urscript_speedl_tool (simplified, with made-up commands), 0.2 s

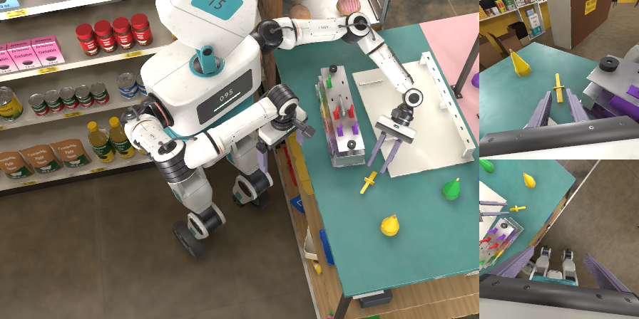R 42 1361 809, 0 100 0, -76 0 -64, 128. L 374 1683 939, -44 62 -65, -82 1 57, 38. Base. Camera 1728, -5 86 50, 100 6 0

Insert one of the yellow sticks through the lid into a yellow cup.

right: speedl(in_tool([0.000, 0.000, 0.000, 0.00, 0.00, 0.00]), a=5)
right: rq_move(0)
left: speedl(in_tool([-0.038, 0.000, 0.076, 0.00, 0.00, 0.00]), a=5)
left: rq_move(180)
set_base([0.000, 0.000, 0.00])
